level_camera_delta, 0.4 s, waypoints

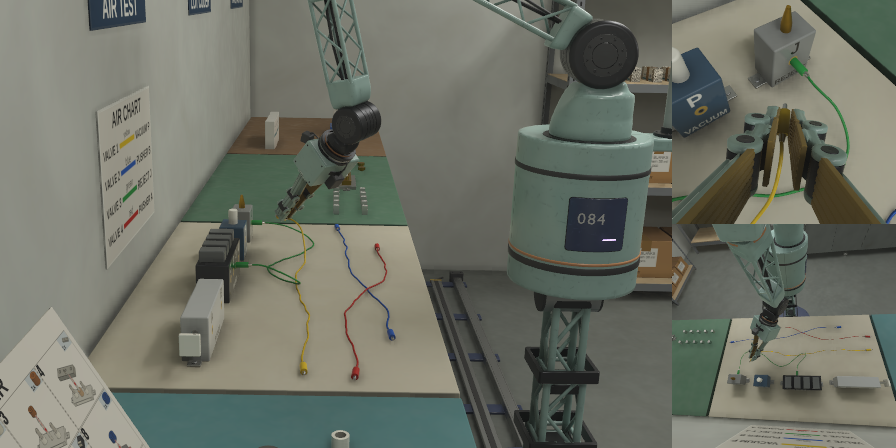R -114 527 1965, -49 74 47, 69 0 73, 11. Base. Camera 1484, 0 27 96, 100 -2 0

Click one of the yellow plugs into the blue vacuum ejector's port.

R495503469499465501489 B500500500
